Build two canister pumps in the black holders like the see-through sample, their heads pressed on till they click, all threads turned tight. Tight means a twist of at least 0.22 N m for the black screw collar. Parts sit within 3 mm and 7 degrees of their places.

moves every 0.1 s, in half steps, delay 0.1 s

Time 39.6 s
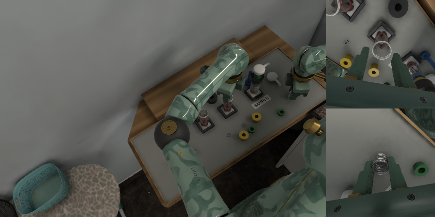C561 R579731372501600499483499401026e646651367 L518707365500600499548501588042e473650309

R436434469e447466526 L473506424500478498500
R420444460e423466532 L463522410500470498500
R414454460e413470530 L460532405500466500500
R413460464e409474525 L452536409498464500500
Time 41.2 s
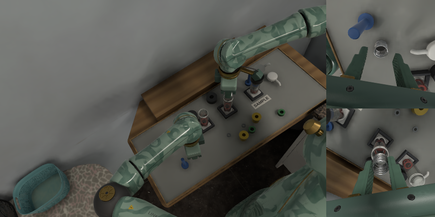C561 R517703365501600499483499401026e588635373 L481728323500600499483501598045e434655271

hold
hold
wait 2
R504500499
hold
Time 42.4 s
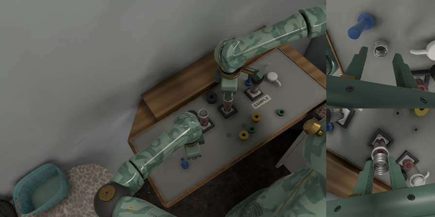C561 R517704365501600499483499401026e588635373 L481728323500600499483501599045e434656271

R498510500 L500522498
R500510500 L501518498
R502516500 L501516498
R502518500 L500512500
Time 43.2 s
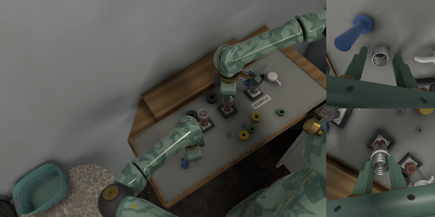C561 R517710365501600499483499401026e587639373 L481735323500600499483501598045e435660271

R500500500500500500514 L502500500500500500477
hold
hold
L500498498
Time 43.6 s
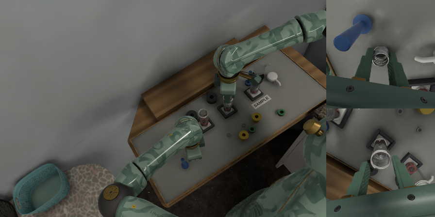C561 R517710366501600499483499401040e587639373 L481735323500600499483501598026e435660271

R502496500 L500494498500500500496
R503480503500508500500 L500472500
R502464510500516498491 L503444503
R506468525499524496500 L507422511
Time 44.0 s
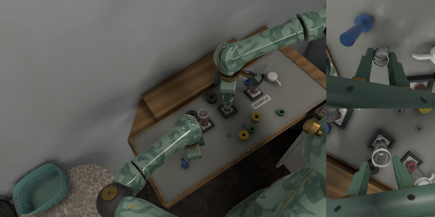C561 R517707366501600499479499402040e587638373 L481731323500600499483501599026e434658271

R509480537499532496500 L509408520
R511490543499536496500 L516408537500500500500
R511496543497536497500 L524418554
R511498543497536497500 L532434568
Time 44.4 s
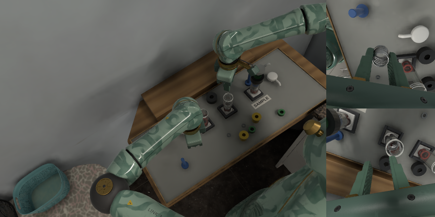C561 R519704376504600497453499412031e588634373 L484709331500600499483501599026e437644278

R512498540499536494500 L536450578
R516498537499534494500 L537462581
R519500534497534497500 L534474578
R524498529497536497500 L524496556
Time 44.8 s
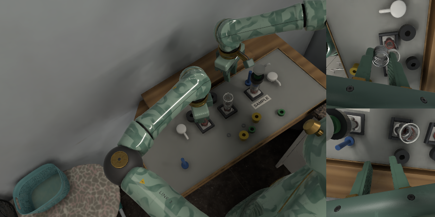C561 R522704384506600493431500428031e588634373 L492701348501600498483502599026e448639292

R529498526497536497500 L514514530
R532498521497536497500 L504514509
R535498516497536497500
R538500513497536497500
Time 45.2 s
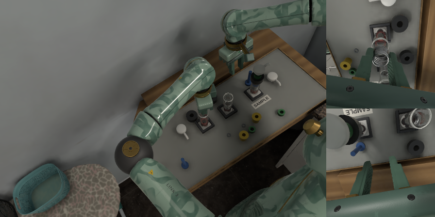C561 R529704389507599489413500450031e593633374 L494703352501600499483501599026e451641295

R540500513496536499500 L502500500
R540504513496536499500
R538510511495534497500
R533520508495534497500
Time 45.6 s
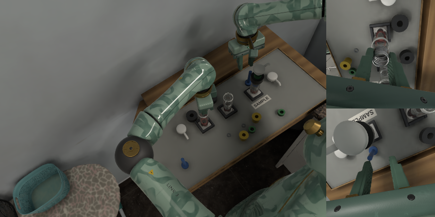C561 R537704392505599485404500473031e599632375 L494703353500600499483501599026e451641295

R526532506496534499500
R517538504498530500500
R509536502498522500500
R502522500498512499500
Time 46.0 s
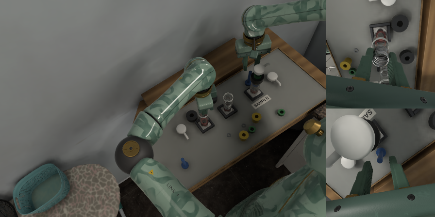C561 R542712393501598481400501498031e605636376 L494703352500600499483501599026e451641295

hold
hold
hold
R502498500
hold
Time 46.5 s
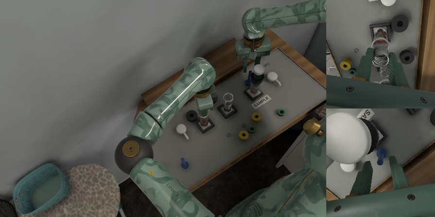C561 R542713393501598481400501499031e604636376 L494703352500600499483501599026e451641295

R502502500502500501500 L500506498
R504508501e502494500 L500516498
R504522501e496506501 L500518498500500502500
R502538501 L500510498
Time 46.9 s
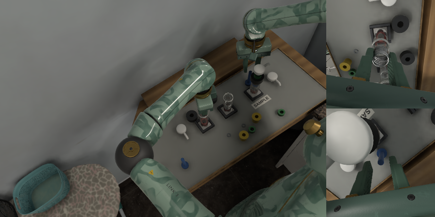C561 R542715394501598482400501499031e604637376 L494705352500600499483501599026e451643295

R502544500 L500508500
R500536498 L500516500
R500522498 L500518498
R500510500 L500512498
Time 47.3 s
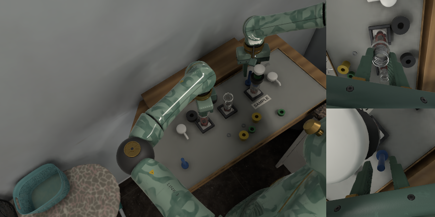C561 R542723394501598482400501499031e603641376 L494709352500600499483501599026e451645295

R500504500
hold
hold
R501498498500500500478 L502500500500500500513
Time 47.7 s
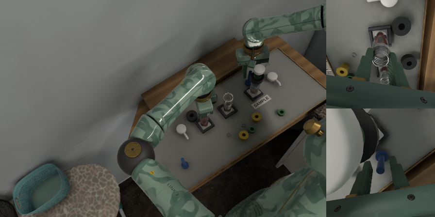C561 R542724394501598482400501499031e603642376 L494710352500600499483501599026e451645295

hold
hold
L500498498
R500496500 L500496498
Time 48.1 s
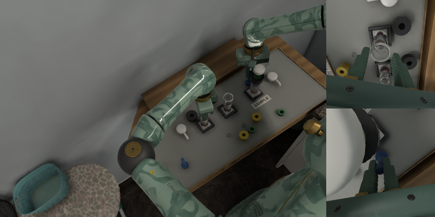C561 R542724394501598482400501499011e603642376 L494710352500600499483501599039e451645295

R500476498500500500497 L499482494
R495454497500498500504 L494468485500500500491
R478440493500490500500 L480472460
R455436486500480500500 L465488435
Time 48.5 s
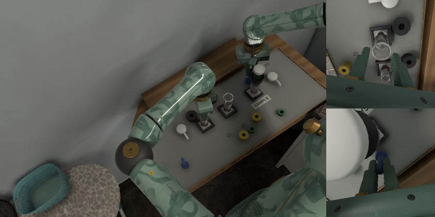C561 R541718393501598482400500498011e603638376 L493705350500600499483501599030e448642291

R435436481500476500500 L455500419
R428442477500474500500 L453508413
R432442466500470500500 L455510410500498498500
R441442455500470500500 L457512410
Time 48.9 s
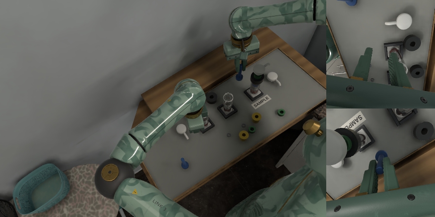C561 R529706390504598482402500482011e593634374 L484705335500600500483500599030e438641280

R454442441500472500500 L457518412
R468446430500472500500e475458482 L459522418
R478452427500474500500 L471528441
R483466434500480500500 L485530467
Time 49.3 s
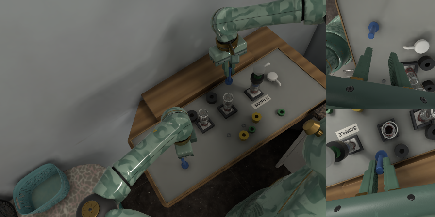C561 R519694378508598484408501460011e584626370 L474709316500600500482500598030e429644260

R491490455498486500500 L495520487
R496510476498492500500 L499508496
R498512490
hold
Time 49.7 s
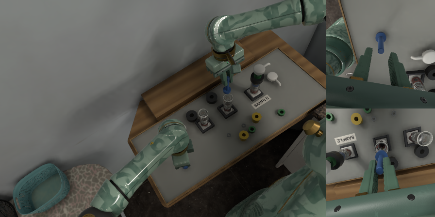C561 R516691367510598484413500450011e582623368 L472713312500600500482501598030e428647256

hold
L500498500
R504502499 L500500500
R507510494 L500516500
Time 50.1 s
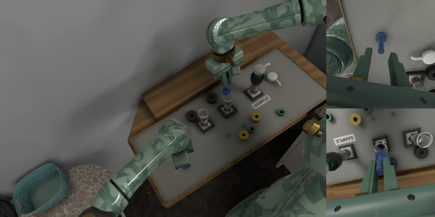C561 R516691367510598484414500450011e582624368 L472713312500600499482501598030e428647256

R510522489 L500530500
R508536490 L500528500
R503544497 L500520500
R502548500 L500516500
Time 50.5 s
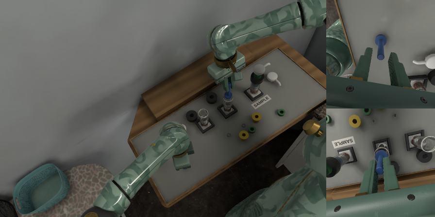C561 R517697365510598484414500450011e583626369 L472719312500600499482501598030e428650256

R502548500500500500500 L500516500
R501538498 L502516500
R500526498 L502514500
R500516500 L500510500
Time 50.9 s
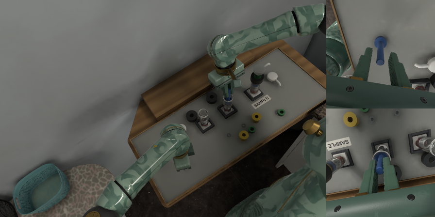C561 R517707365510598484414500450011e582632370 L472723312500600499482501598030e428652257

R500506500
R500502500 L502502500
hold
R502500500500500500513 L500498498500502500478
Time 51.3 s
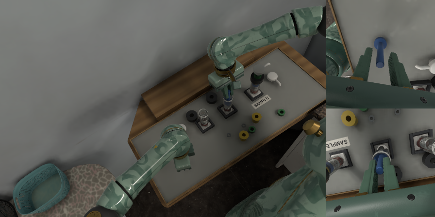C561 R517709366510598484414500450011e582633371 L472724312500600499482501598030e428653257

L500498498
hold
hold
R500486498 L502486501
